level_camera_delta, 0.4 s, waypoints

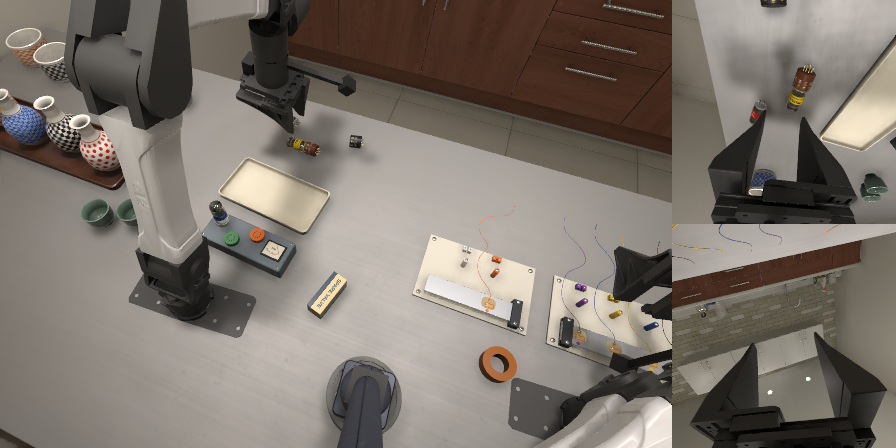R 416 461 221, 13 13 98, -99 -2 14, 75. L -77 532 550, -9 99 11, -38 7 -92, 45. Camera 1446, 0 86 51, 100 0 0

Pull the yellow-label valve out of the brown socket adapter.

L496504501500501505500
